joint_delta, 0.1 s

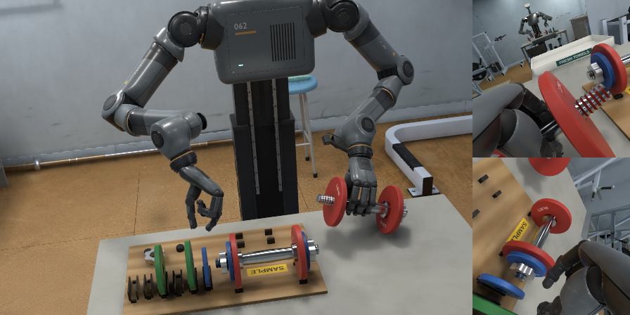R joints 17 48 -23 113 51 -65 -49, 588 -239 1019, 42 -28 -86, 26 95 -19, 8, tips 17 29 124, 25 64 125, 6 44 75, -13 40 67. L joints -10 44 -40 119 -13 -41 75, 468 147 926, 21 -30 -93, -98 -9 -20, 7, tips 16 -34 122, 24 -58 124, 6 -58 123, -14 -64 121. Torso joints 798. Base. Camera 1742 -212 1775, -89 5 -46, 11 99 -9

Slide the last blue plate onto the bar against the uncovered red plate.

R492501501503498506498499t499499500i500500500m500500499r500500500 L498508501516503490498493t504475490i498517493m500506497r500502500 B500500500
